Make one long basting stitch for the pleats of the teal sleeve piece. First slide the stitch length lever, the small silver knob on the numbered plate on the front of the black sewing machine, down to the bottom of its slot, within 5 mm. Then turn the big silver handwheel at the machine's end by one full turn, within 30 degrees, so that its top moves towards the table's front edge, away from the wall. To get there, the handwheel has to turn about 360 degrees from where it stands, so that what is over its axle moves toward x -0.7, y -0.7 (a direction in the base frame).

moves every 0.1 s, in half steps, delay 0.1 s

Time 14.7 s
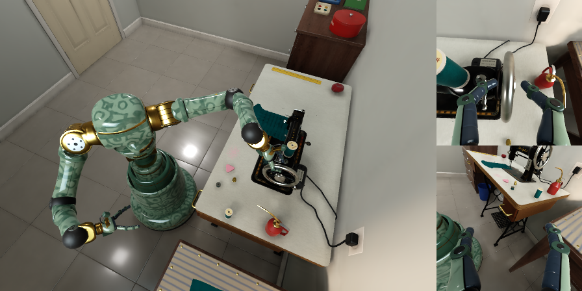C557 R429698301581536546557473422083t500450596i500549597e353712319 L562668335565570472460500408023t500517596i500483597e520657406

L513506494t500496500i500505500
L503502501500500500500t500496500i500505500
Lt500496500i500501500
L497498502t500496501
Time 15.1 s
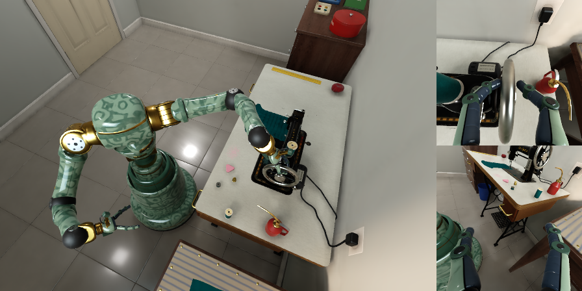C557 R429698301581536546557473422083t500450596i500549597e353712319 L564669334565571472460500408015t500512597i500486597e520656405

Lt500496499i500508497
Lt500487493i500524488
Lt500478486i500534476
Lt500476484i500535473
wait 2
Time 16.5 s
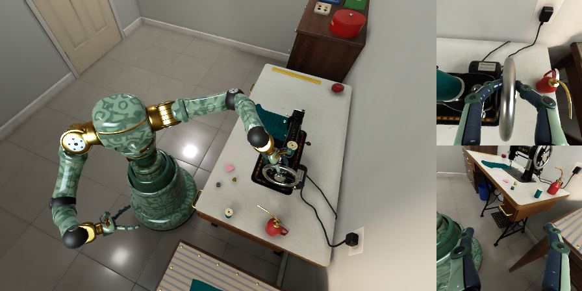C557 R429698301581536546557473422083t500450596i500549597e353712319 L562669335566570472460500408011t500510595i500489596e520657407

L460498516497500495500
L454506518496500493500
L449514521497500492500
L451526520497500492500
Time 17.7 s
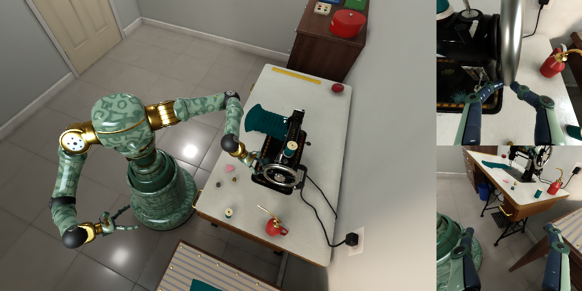C557 R429698301581536546557473422083t500450596i500549597e353712318 L547688341574559468460500408008t500507593i500488596e518671418

L506502498t500515503i500491500
L497488502501500502500t500514503i500491501
L487468509503500505500t500505501
L485446510503500508500i500499500
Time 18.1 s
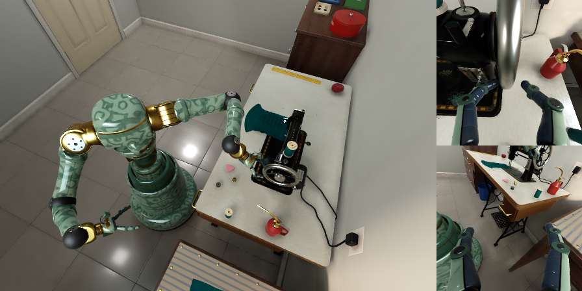C557 R429698301581536546557473422083t500450596i500549597e353712319 L547684341573561468460500408032t500521597i500479597e518671417

L495428503503500508500t500498500i500501500
L519422492504500509500
L543426482505500511500
L559448476504500509500
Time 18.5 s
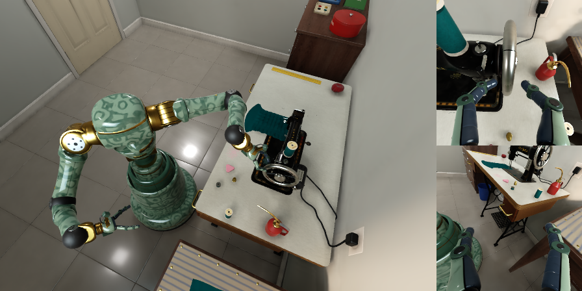C557 R429698301581536546557473422083t500450596i500549597e353712319 L553669339568567470460500408029t500520597i500481597e519663412

L564474473503500508500t500494500i500505500e507462460
L555496479504498507500
L538506485503500505500t500494500i500505500
L519504492t500494500i500505500
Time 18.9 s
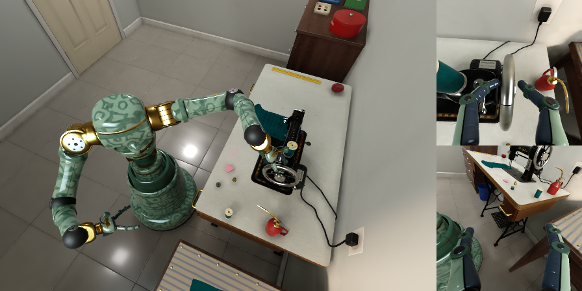C557 R429698301581536546557473422083t500450596i500549597e353712318 L563668335565571472460500408019t500514597i500485597e520657406

Lt500494500i500505500
Lt500494500i500501500
Lt500494497i500508497
Lt500484491i500523488
L498498504t500477484i500534476
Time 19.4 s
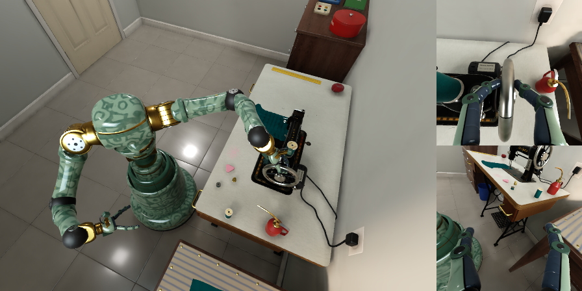C557 R429698301581536546557473422083t500450596i500549597e353712319 L563669334565571472460500408013t500510597i500486597e520657405

L490496507t500475482i500535473
L478496510499500498500t500475483i500534474
L468498513497500495500
L461500518497500495500
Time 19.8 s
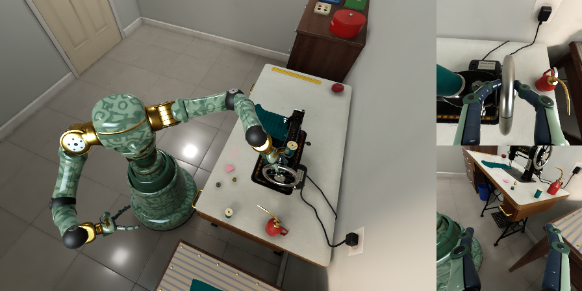C557 R429698301581536546557473422083t500450596i500549597e353712319 L560669336566569471460500408011t500509596i500487596e520658408

L455508519498500494500
L452516522497500492500
L455528519497500492500
L461538518496500493500
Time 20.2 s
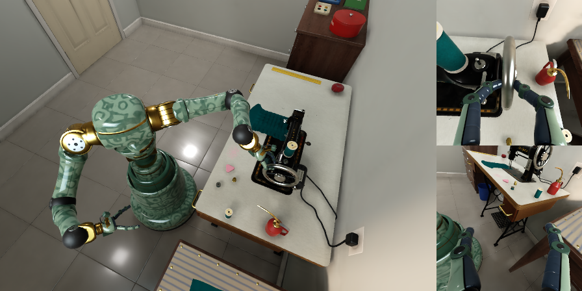C557 R429698301581536546557473422083t500450596i500549597e353712319 L551673340570565470460500408009t500508596i500488596e519664413

L473548513496500493500
L485554507498500494500t500482488i500531477
L497554502500500496500t500486492i500525485
L506548498497500495500
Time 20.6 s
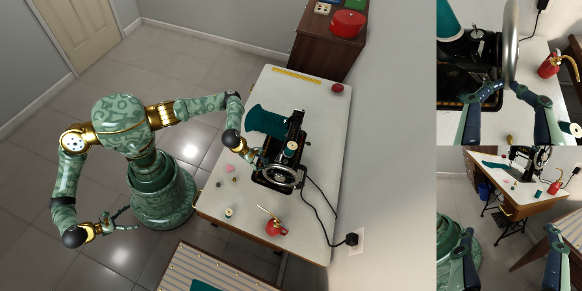C557 R429698301581536546557473422083t500450596i500549597e353712318 L546684342573561468460500408006t500505594i500489596e518670417

L512538497t500492495i500519490
L514526496498500497500t500504500i500504498
L512514497t500513502i500493501
L508500497t500515503i500491501
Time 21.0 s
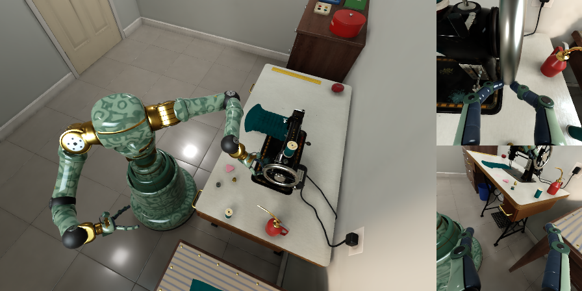C557 R429698301581536546557473422083t500450596i500549597e353712318 L547689341574559468460500408011t500510594i500488595e518671418

L497484502501500502500t500514502i500490501
L485466507502500503500t500505501i500494501
L487444509502500506500i500498500
L497428502504500509500t500498500i500501500
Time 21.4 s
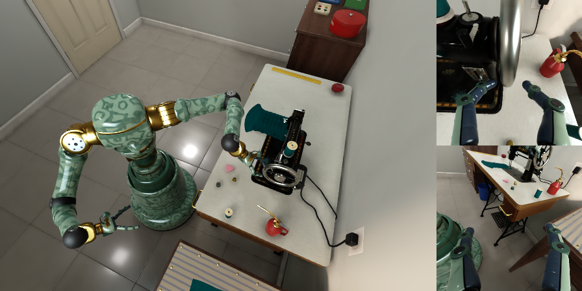C557 R429698301581536546557473422083t500450596i500549597e353712318 L546680342572562468460500408031t500521597i500479597e518670417

L521422491504500509500
L543426482504500509500
L559448476504500509500
L564474473504500509500t500495500i500505500
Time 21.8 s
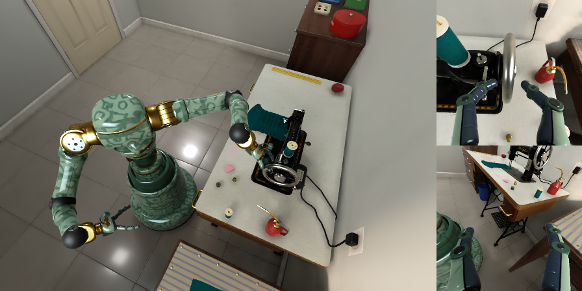C557 R429698301581536546557473422083t500450596i500549597e353712318 L554668338568567470460500408029t500520596i500480597e520660410

L554494477504500507500
L538504485502500503500t500495500i500505500
L520506494501500502500t500495500i500505500
Lt500495500i500505500
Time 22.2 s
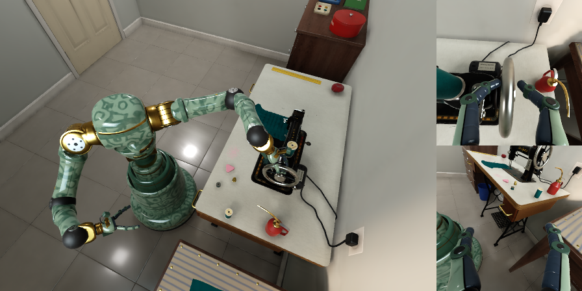C557 R429698301581536546557473422083t500450596i500549597e353712318 L564669334565571472460500408016t500513596i500486597e520656406

Lt500495500i500505500
Lt500499499i500502499
Lt500489495i500517493
L496498500t500480488i500529481
L489496505499500498500t500475483i500534473
L478496510t500476484
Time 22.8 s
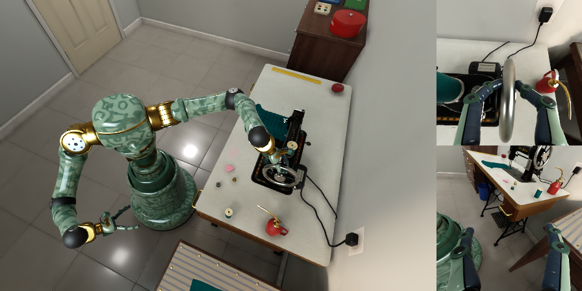C557 R429698301581536546557473422083t500450596i500549597e353712318 L563669334565571472460500408012t500510596i500488596e520656406

L468496513498500497500i500534474
L460500516498500494500
L455508519497500492500
L451516520496500493500
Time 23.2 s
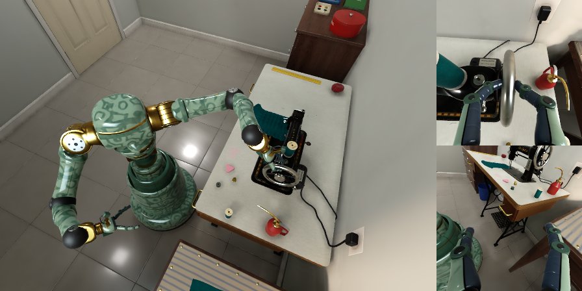C557 R429698301581536546557473422083t500450596i500549597e353712319 L556670338568567471460501408011t500510595i500488596e520660410

L454528518496500493500
L460538516497500492500
L473550513498500494500t500482490i500532476
L485556507498500494500t500486493i500527483
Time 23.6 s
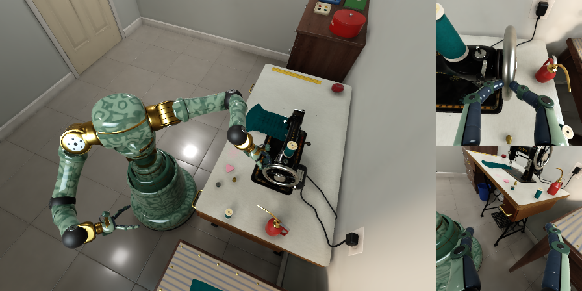C557 R429698301581536546557473422083t500450596i500549597e353712318 L547677341571563469460500408005t500505593i500489596e519668415

L498554501497500495500t500491496i500521489
L508548497497500495500t500494498i500517492e499506506
L512538497t500499499i500512495e499498503
L514528496499500498500t500508502i500501499
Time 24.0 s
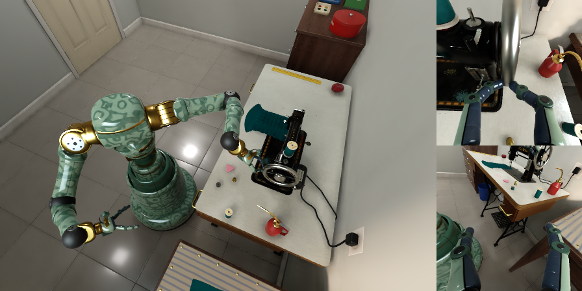C557 R429698301581536546557473422083t500450596i500549597e353712318 L546687342574560468460500408006t500505594i500489596e518670418

L512514497499500498500t500513503i500493501
Lt500514503i500491501
L503500501t500510501i500492501
Lt500504500i500496500
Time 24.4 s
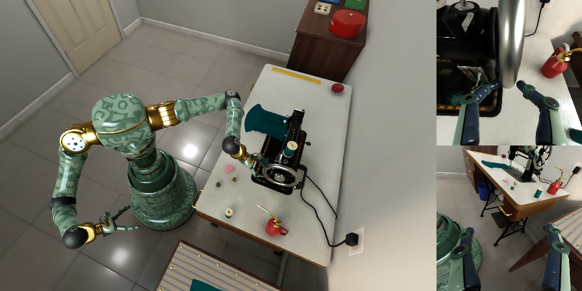C557 R429698301581536546557473422083t500450596i500549597e353712318 L548689341574559468460500408027t500519597i500481597e518670418

Li500499500
L498498501t500499500
L495498503t500501500i500499500
L478494510
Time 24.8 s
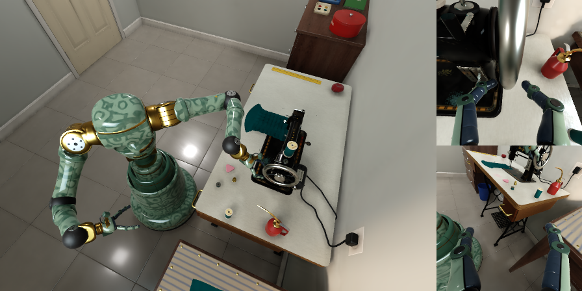C557 R429698301581536546557473422083t500450596i500549597e353712319 L548689341574559468460500408030t500520596i500480597e518670418

L460486516t500506500i500494500
L449472517t500515500i500485500
L443458511
L444436498t500509500
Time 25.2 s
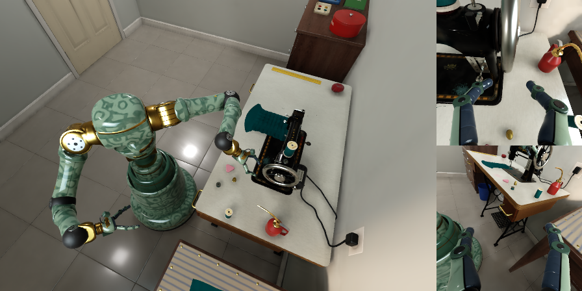C557 R429698301581536546557473422083t500450596i500549597e353712319 L538683344574559468460500408053t500533597i500469597e517671419

L449418483
L454410473
L458412468
L462420467
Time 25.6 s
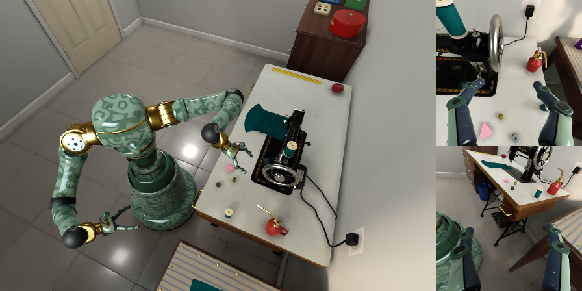C557 R429698301581536546557473422083t500450596i500549597e353712319 L527664337574559468460500408060t500535597i500465597e520657409

L464430471e496438450
L469442475e495454456
L477456479e493462467
L486474490
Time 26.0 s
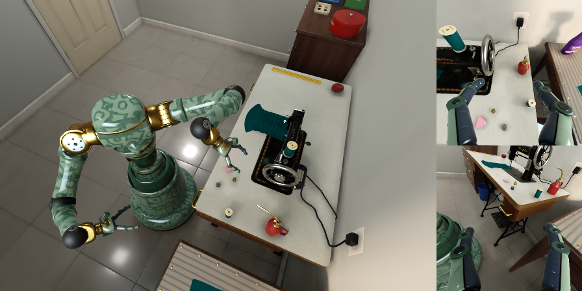C557 R429698301581536546557473422083t500450596i500549597e353712319 L522653332574559468460500408060t500535597i500465597e519646400

hold
hold
hold
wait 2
L501502502
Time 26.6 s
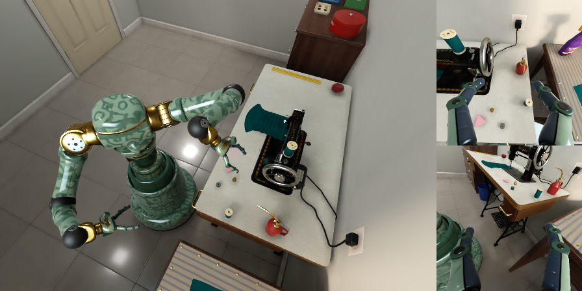C557 R429698301581536546557473422083t500450596i500549597e353712318 L522652332574559468460500408060t500535597i500465597e518645399

hold
hold
hold
hold
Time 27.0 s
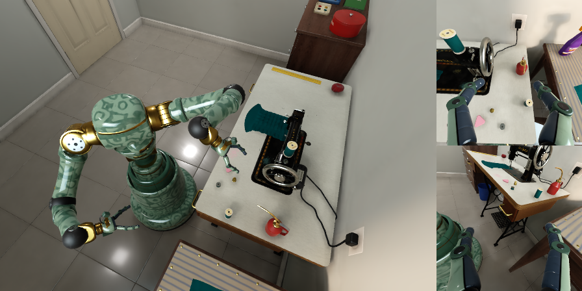C557 R429698301581536546557473422083t500450596i500549597e353712318 L522653332574559468460500408060t500535597i500465597e518646399

hold
hold
hold
hold
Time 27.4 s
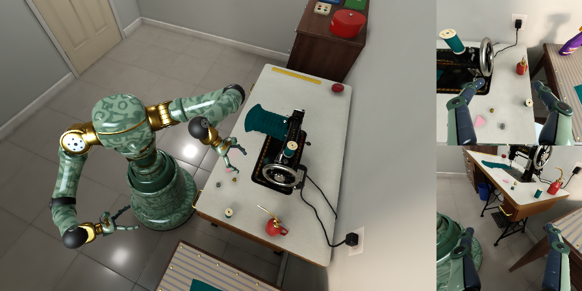C557 R429698301581536546557473422083t500450596i500549597e353712318 L522653332574559468460500408060t500535597i500465597e518646399

hold
hold
hold
hold
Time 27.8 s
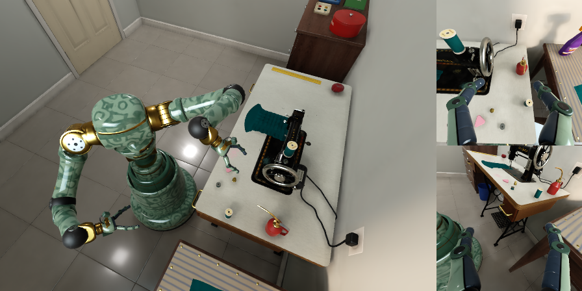C557 R429698301581536546557473422083t500450596i500549597e353712318 L522653332574559468460500408060t500535597i500465597e518646399

done
